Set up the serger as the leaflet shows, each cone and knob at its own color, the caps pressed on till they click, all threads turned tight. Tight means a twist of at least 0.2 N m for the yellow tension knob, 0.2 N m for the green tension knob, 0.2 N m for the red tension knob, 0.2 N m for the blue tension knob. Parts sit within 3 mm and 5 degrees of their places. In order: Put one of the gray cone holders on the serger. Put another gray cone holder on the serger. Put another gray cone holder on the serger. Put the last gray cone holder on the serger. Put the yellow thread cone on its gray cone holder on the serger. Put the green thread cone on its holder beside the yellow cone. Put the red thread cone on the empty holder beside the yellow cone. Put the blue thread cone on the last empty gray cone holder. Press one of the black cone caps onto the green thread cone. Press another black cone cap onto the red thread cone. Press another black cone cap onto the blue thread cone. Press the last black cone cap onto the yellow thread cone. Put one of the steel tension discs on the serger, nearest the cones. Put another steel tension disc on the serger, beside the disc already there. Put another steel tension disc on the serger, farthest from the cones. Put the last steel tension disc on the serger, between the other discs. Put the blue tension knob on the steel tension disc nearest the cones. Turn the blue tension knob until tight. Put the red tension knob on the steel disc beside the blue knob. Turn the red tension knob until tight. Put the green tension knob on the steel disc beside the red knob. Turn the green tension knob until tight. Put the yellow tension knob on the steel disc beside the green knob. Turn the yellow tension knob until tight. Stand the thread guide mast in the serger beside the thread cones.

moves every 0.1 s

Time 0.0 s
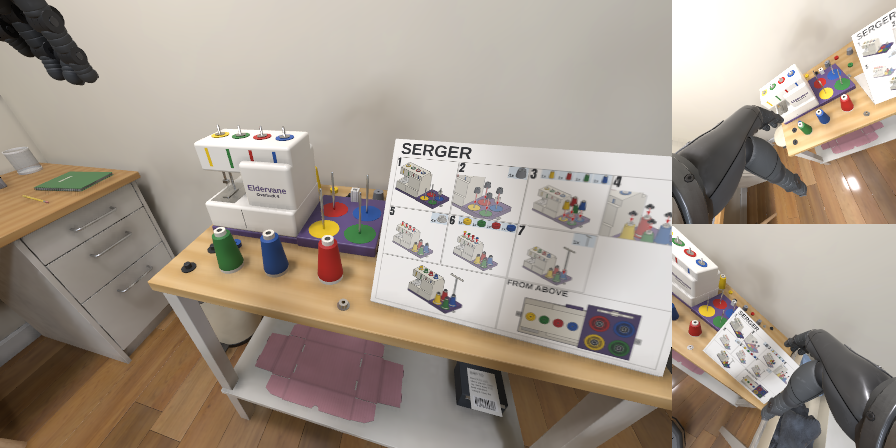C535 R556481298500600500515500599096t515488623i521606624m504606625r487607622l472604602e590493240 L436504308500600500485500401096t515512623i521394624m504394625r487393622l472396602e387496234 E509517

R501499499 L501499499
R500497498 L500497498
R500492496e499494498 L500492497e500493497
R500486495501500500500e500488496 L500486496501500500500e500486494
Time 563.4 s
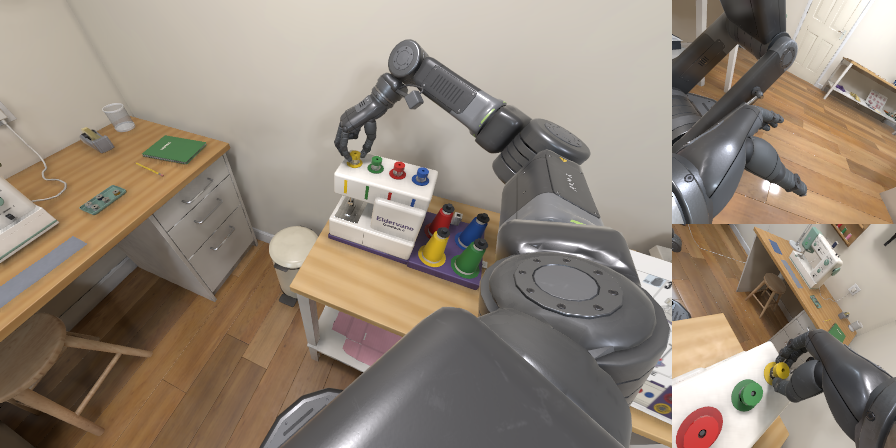C549 R512600393501600500400501495019t515530624i524564625m506564625r490540565l479539559e580564339 L444721164511547412401503489096t515512623i521394624m504394625r487393622l472396602e433632187 E463549

R500499499501552501500t506539480i496478491m499479489r500500497l501500497
R499499499500552501500t506539480i496477491m499478489r500500497l501501497
R499499499500551501500t506538481r500500497
R498499498500550500500t506536482i495479492m496479490r500500497l500500498
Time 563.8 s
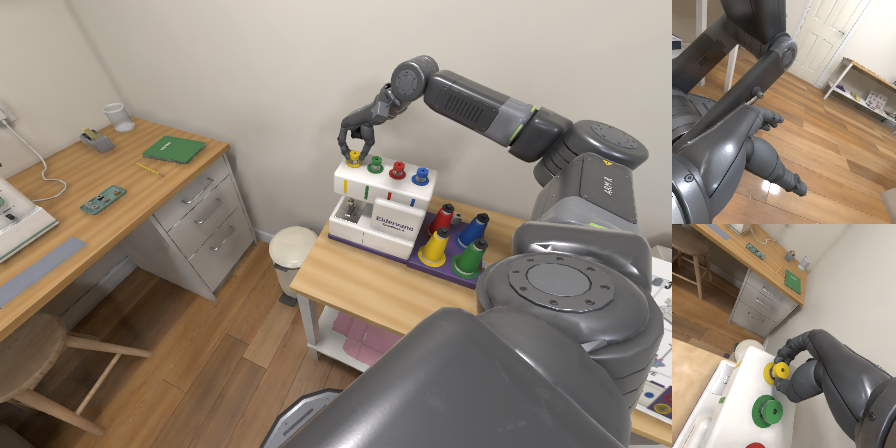C549 R512600393500600500420500559017t512531624i527561625m511565625r490540561l479540555e591560331 L444721164511547412401503489096t515512623i521394624m504394625r487393622l472396602e433632187 E463549

R498499498500550500500t508533485i494484494m494481492r500500497l500500498
R499499499500551500500t509525490i495488496m495485494l500500498
R499499500501552500500t508521493i497488496m498487495r500501497l500501498
R499499500501553499500t506519493i498488496l500501498
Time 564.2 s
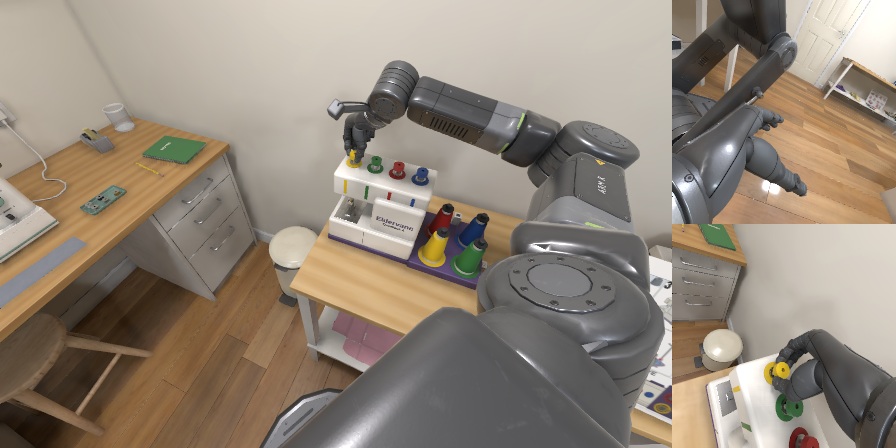C549 R512600392499600500475500597018t517531624i524565626m505564625r490541558l479540553e590561332 L444721164511547412401503489096t515512623i521394624m504394625r487393622l472396602e433632187 E463549

R498499500500552499500t503518494i498487496m501489496
R498499500500538499500t502520493i498486495r499501499l500501499e473507516
Rt501524491i497484495m500487495l500501499
R499499499500505499500t502527489i497483494m499486494r500501499
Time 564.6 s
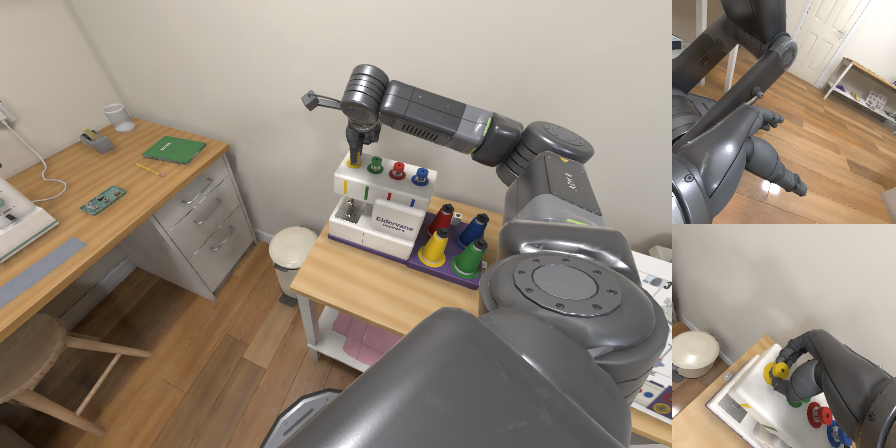C549 R512600392500600500516500599018t516530624i524564626m506563625r490542557l478541551e581564338 L444721164511547412401503489096t515512623i521394624m504394625r487393622l472396602e433632187 E463549

R499499499t503529488m499486493r500501499
Rt503528489
R499499499500499500500t501517495i499490497m500491497
R499499499500498500500t500503500i500498500m500499500
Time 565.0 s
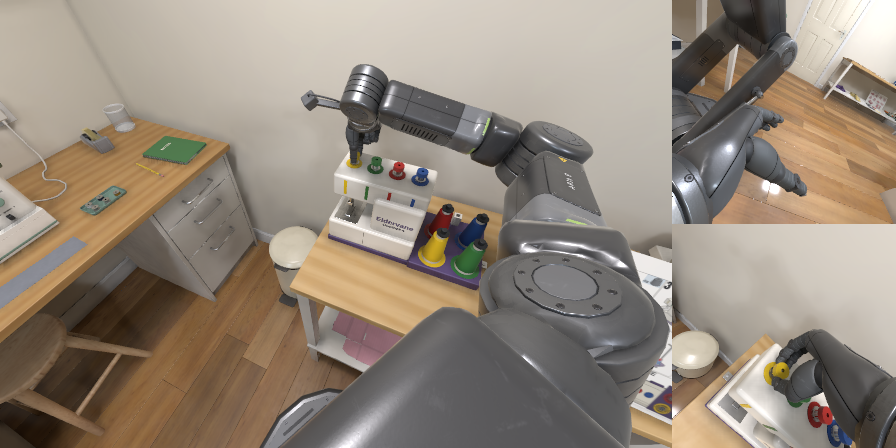C549 R512600392500600500516500599019t517530624i524564626m505563625r490542556l478542551e580564338 L444721164511547412401503489096t515512623i521394624m504394625r487393622l472396602e433632187 E463549

R499499499500498500500t500499500i500501500m500501500r500499500
R498499499500497500500t500499500i499501500m500501500
R499499499500489500500t500498499i499502499m500502499
R499500499500469500500t500498500i500502500m500502500
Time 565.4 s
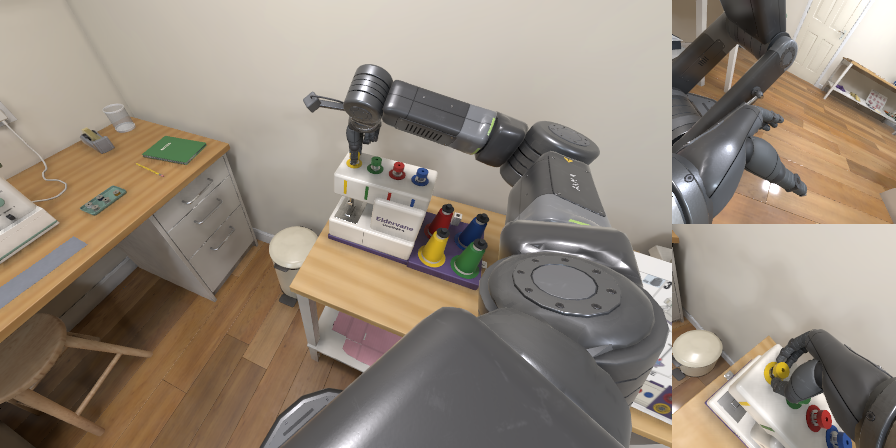C549 R512600392500600500506500600024t517528624i524567626m505566625r490541556l478542551e582564337 L444721164511547412401503489096t515512623i521394624m504394625r487393622l472396602e433632187 E463549

R500500500500452500500t499495500i500504500m500505500r500499502l500499502
R500498500500445500500m501505500r500499506l500499503
R500498500500447500500t499497500r500499505l501497504
R499498501500449501500m501501499l501499505
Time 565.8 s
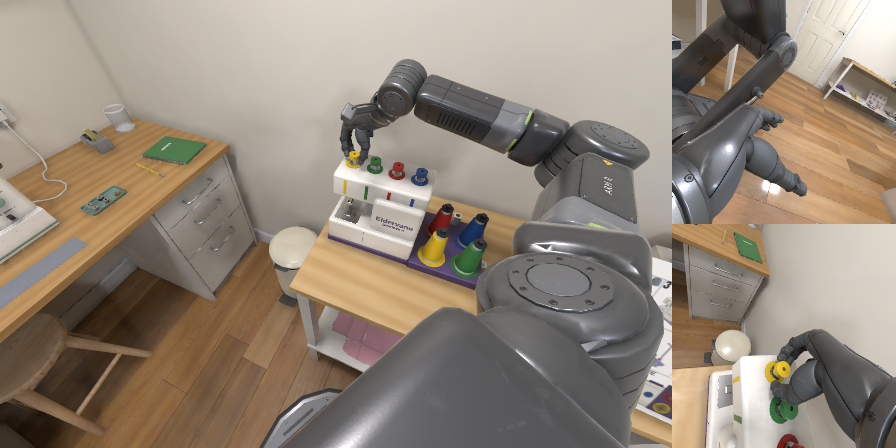C549 R512600392501600500439501580033t516524624i524571626m506571625r490540561l479539555e591560331 L443721164511547412401502489096t515512623i521394624m504394625r487393622l472396602e433632188 E463549

R499499502500450501500m500499500r500500502
R499499502500451501500r500500502l500500503
R499499502500449500500r500500502
R499499501500449500500r500500502l500500502
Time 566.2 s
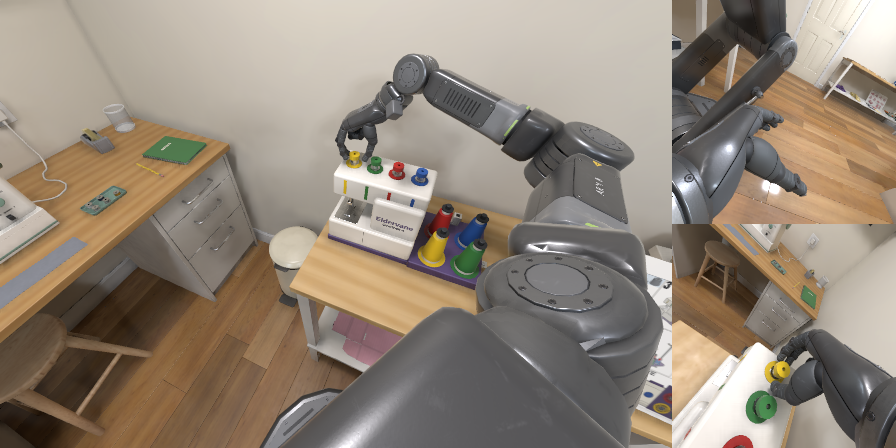C549 R513600393501600499403501525032t516523624i524571626m506570625r490540564l478539558e589562333 L443721164511547412401502489096t515512623i521394624m504394625r487393622l472396602e433632188 E463549

R498499501500445500500r500500502
R497500501500445500500i500499500r500500502e455506524
R497499500500461501500
hold
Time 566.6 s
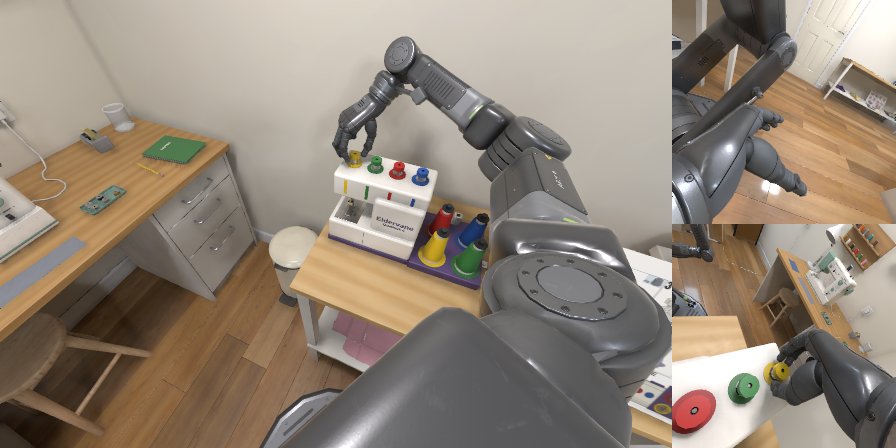C549 R512600392499600499406499465032t516523624i524570626m506570625r490540566l478539560e575565341 L444721164511547412401503489096t515512623i521394624m504394625r487393622l472396602e433632187 E463549

hold
R500499499501500499500
hold
R499500500
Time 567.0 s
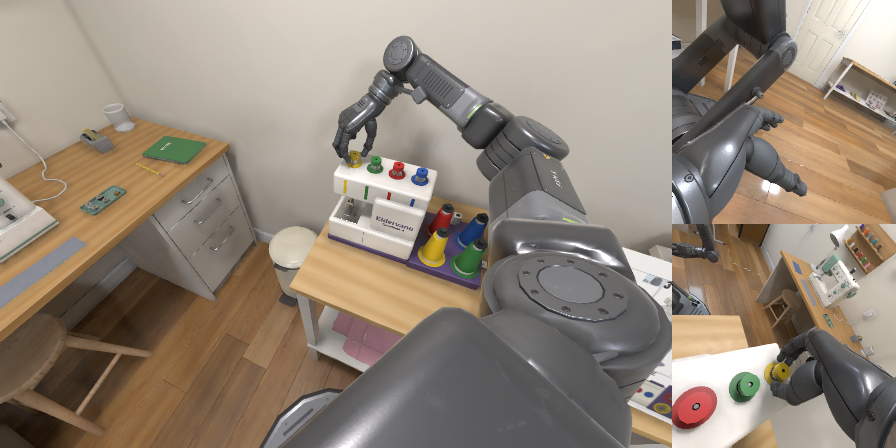C549 R512600393500600500407500464032t516523624i524570626m506570625r490540566l478539560e574565342 L444721164511547412401503489096t515512623i521394624m504394625r487393622l472396602e433632187 E463549

Rt499504501i500493500m500495500
R499500500500502500500t499504501
R499499500500503500500t500505500i500493500m500495500
R499499500500503500500t500506499i500498499m500495499
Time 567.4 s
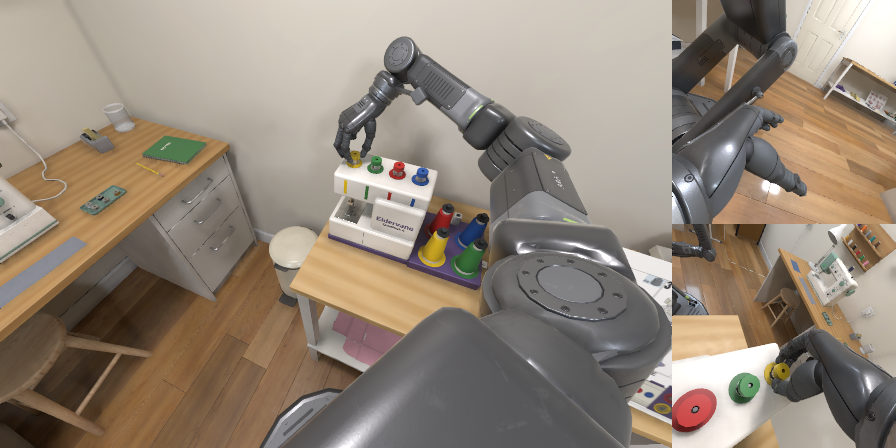C549 R512600393500600500406500467023t515527625i524564626m506566626r490540566l478539560e574565341 L444721164511547412401503489096t515512623i521394624m504394625r487393622l472396602e433632187 E463549

R499499500500503500500t501512497i499493498m500495498r500500499l500500499
R499499500500503500500t502525491i498486495m500489495r500500497l500500497
R499499500500515500500t503529488i497483494m499486494l501500497
R499499500500535499500t503528489r500500497
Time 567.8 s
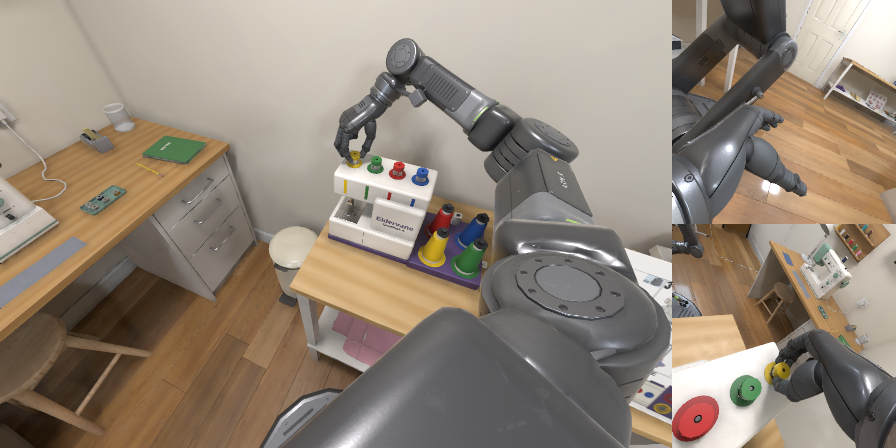C549 R512600393500600500402500480018t515531624i524563626m506564625r490540563l479539557e577565340 L444721164511547412401503489096t515512623i521394624m504394625r487393622l472396602e433632187 E463549

R499499500500551500500t503529488i497482494m499485494r500500497l501501498
R499499500501555500500t504532486i497481493m500484493l501500498
R499499500501552500500t504534485i497480492m500483492r500500497l500500498
R499499500501551500500t504532486i496481493l500500498
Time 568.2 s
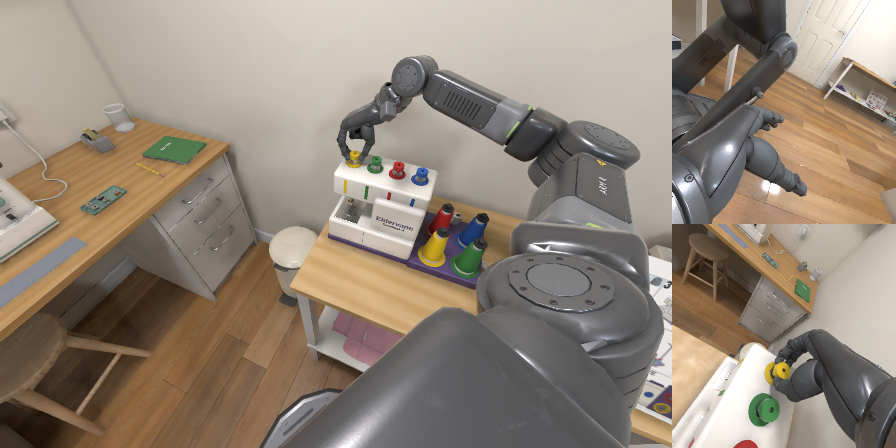C549 R512600393501600500413501548018t514531624i525562625m506564625r490540560l479540554e590561332 L444721164511547412401503489096t515512623i521394624m504394625r487393622l472396602e433632187 E463549

R499499500500549501500t504529488i496483494m499485494r500501497l500500498
R499499500500550501500t504526490i496485495m499486495l500501498
R499499500500552500500t504524491i497486495m499488495l500501498
R499499500500555499500t503521492i497486495m500489495r499501499
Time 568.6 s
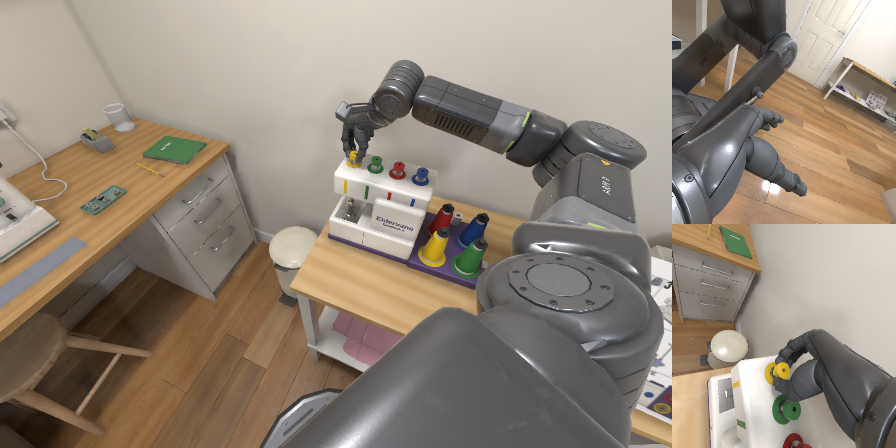C549 R512600392500600500462500593018t515531624i525563626m506565625r490541557l479541552e591561332 L444721164511547412401503489096t515512623i521394624m504394625r487393622l472396602e433632187 E463549

R499499500500558500500t503519494i497487496l500501499e470510520
R499499500501552500500m500490496r500501499
R499499500501531500500t503521493m500489496r500501499
R500499500500512499500r500501499
